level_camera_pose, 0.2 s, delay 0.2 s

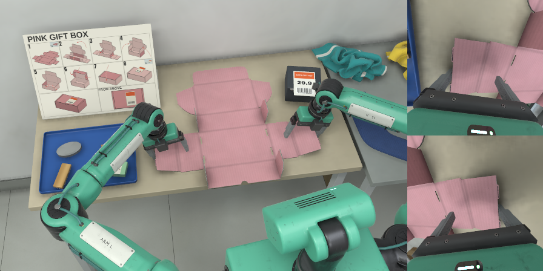R 314 1257 901, -25 97 -3, 96 25 14, 101. L -127 1258 834, 24 97 4, 96 -25 15, 100. Base. Camera 1286, -1 81 58, 100 1 0
R579814475475597497596525514101 L468815459524597504596475515100 B500500500

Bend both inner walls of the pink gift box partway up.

R575804475461592494591540513100 L472804459539592506591460514100
